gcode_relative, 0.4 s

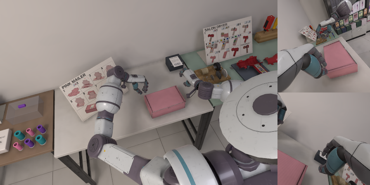R 727 -145 1018, 58 0 -81, 81 0 58, 39, tips 21 28 153, 30 88 154, 6 88 154. L 742 154 1010, -11 -12 -99, -18 98 -10, 7, tips 22 -44 154, 30 -72 155, 6 -72 154. Base. Camera -107 327 2029, 63 -11 -77, -29 -95 -11

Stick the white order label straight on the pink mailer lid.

T1 G91 G1 X80.9 Y-30.9 Z-32.3 A-0.1 B-8.2 C-0.8 S39.1
T2 G91 G1 X-29.0 Y8.9 Z3.9 A6.2 B-5.2 C0.2 S7.0
